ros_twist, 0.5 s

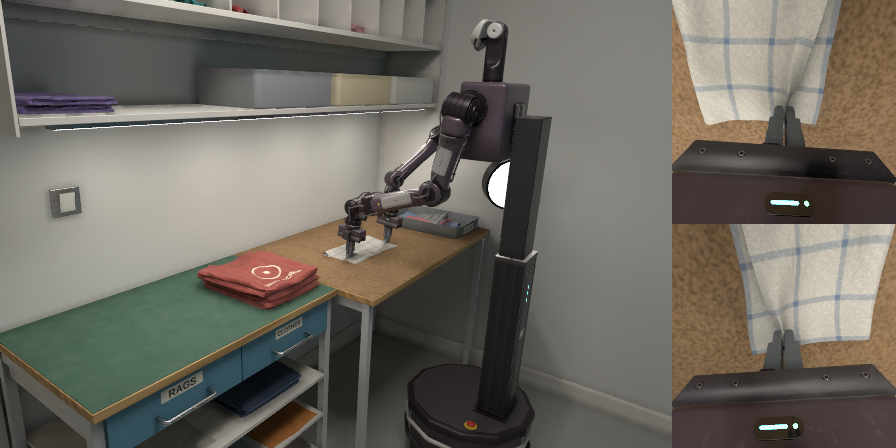R 487 -80 826, 8 0 -100, 99 -6 8, 2. L 505 199 826, 8 -1 -100, -100 5 -8, 2. Base. Camera -564 1828 1517, 55 -79 -28, -81 -58 3

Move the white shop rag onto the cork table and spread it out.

right_twist: {linear: {x: -0.017, y: 0.001, z: -0.014}, angular: {x: 0.00, y: 0.06, z: 0.00}}
right_gripper: {position: 0.002}
left_twist: {linear: {x: -0.015, y: 0.000, z: -0.012}, angular: {x: 0.00, y: 0.04, z: 0.00}}
left_gripper: {position: 0.001}
cmd_vel: {linear: {x: 0.000, y: 0.000}, angular: {z: 0.000}}
